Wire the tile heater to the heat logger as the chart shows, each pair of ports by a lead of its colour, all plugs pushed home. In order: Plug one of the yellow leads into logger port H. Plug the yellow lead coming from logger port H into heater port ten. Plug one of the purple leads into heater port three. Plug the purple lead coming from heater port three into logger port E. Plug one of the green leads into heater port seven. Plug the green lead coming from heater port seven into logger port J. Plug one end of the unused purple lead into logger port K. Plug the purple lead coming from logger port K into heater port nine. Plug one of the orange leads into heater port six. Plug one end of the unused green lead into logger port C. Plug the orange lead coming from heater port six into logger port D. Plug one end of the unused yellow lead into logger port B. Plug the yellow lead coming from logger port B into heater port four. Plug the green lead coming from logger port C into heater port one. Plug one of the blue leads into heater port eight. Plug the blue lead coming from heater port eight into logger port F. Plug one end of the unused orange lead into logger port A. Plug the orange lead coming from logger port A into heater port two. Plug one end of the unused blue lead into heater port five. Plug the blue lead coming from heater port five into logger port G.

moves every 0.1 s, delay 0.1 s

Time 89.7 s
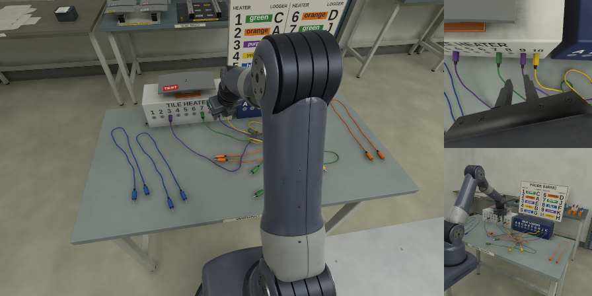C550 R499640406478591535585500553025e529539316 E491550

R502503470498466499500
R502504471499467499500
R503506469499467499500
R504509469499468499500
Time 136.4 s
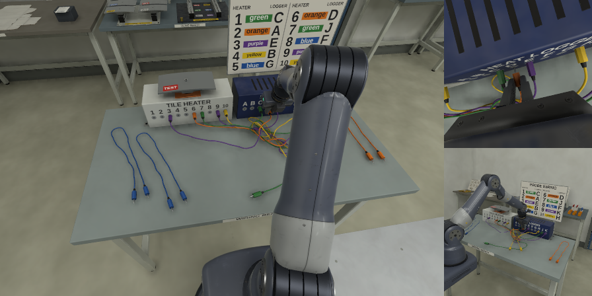C550 R551649424493591540599501516013e547550331 E491550

R500501506
R500501506
R500501506
R500501507501500500500
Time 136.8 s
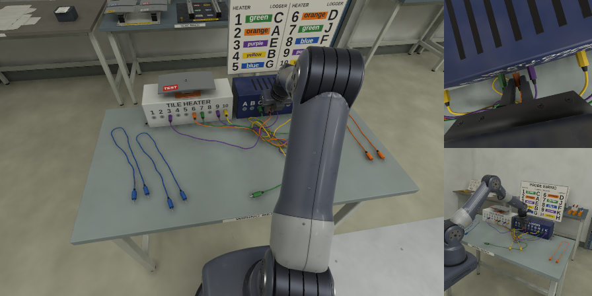C550 R550649426493592539599501516013e547552332 E491550

R500501508
R500501509
R500501509
hold
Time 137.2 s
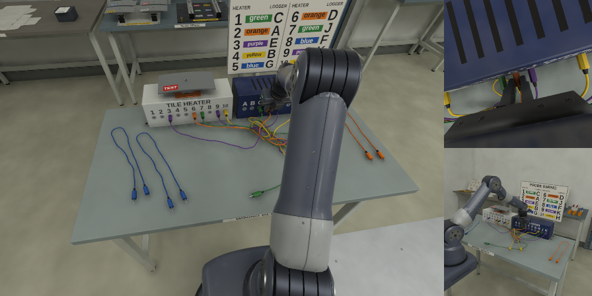C550 R550649428493592539599501516013e547553333 E491550

R500501507
R500501508
R500501509
R500501510
R500501511
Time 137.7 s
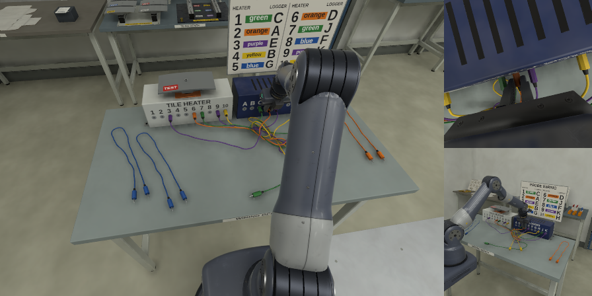C550 R550649428493592538599501516013e547553334 E491550

R501502501501500500500
R501501501502500500500
hold
hold
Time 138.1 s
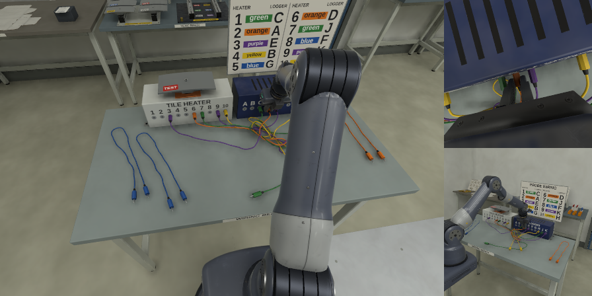C550 R550649428493592538599501516013e547553333 E491550

hold
hold
R501501500
hold
R501501500500500500500
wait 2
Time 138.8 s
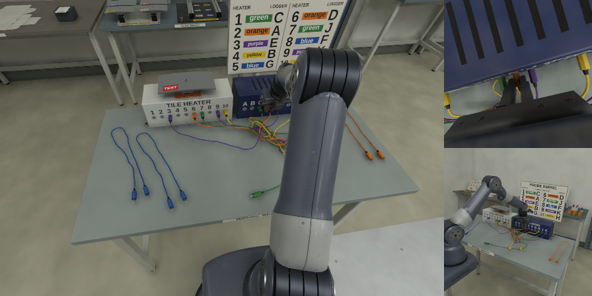C550 R550649428493592539599501516013e547553333 E491550

hold
hold
hold
R501501499500500500510
R501501499500500500508
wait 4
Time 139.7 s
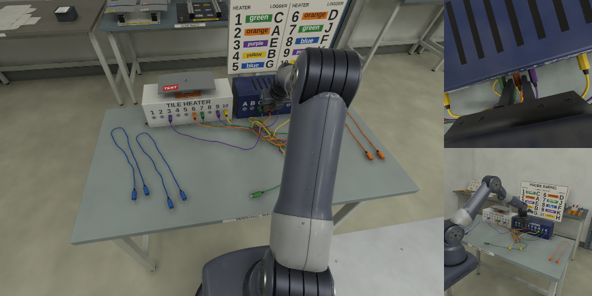C550 R550649428493592539599500516018e547552333 E491550

R502500500
R502494499501500500500
R502487498502501500500
R504482489501508500500
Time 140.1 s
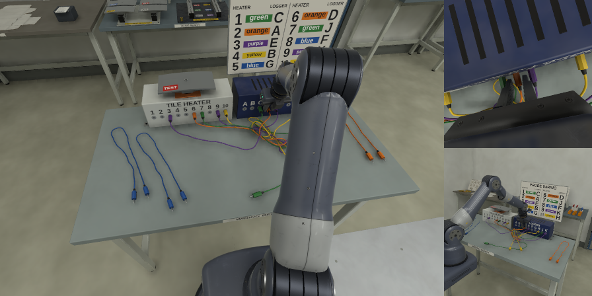C550 R550647427494591540599500515021e547552332 E491550

R507482479500518500504
R512487474499526500500
R516496473499530500500
R519501474499532500500
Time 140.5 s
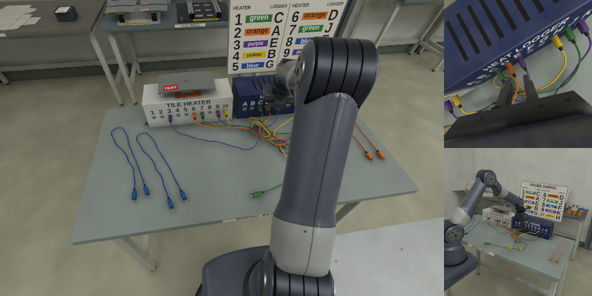C550 R554640419506592540599500485025e545545324 E491550

R520501475499532500500
R521501475499532500500
R521501475499532500500
R520501476499532500500
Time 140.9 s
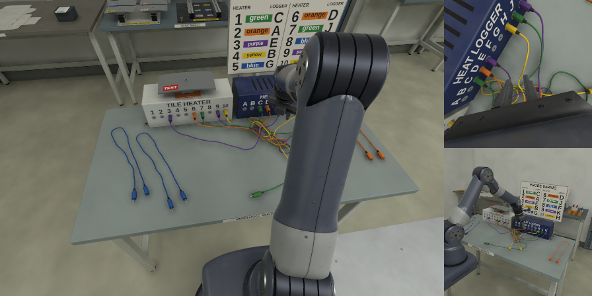C550 R562640408523592532581500441025e544541319 E491550

R520501474499533501500
R520501474500533501500
R519501474500533500500
R518501474499532500500
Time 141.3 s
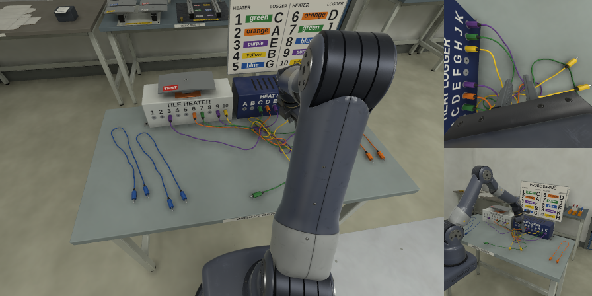C550 R570640397534592517543501409025e544540317 E491550

R518502474499532501500
R518503474500532501500
R518505473500532501500
R519507472499531501500
